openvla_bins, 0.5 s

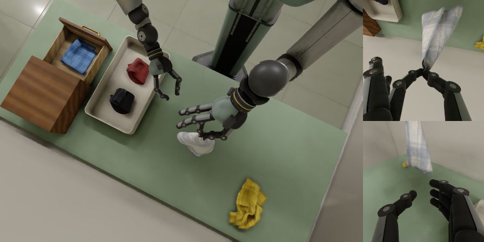R -42 -109 808, 36 90 26, -92 38 -5, 27, tips 0 -23 145, 23 21 146, 0 22 147, -23 21 146. L 68 39 585, -49 55 67, 82 54 16, 0, tips 0 6 142, 23 -89 140, 0 -5 148, -23 -78 145. Base. Camera 1783, 0 -14 -99

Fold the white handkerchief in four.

128 128 128 128 128 128 55 128 128 128 128 128 128 128 128 128 128 128 128 128 128 128 128 128 128 0 128 128 128 128 128 128 128 128 128 128 128 128 128 128 128
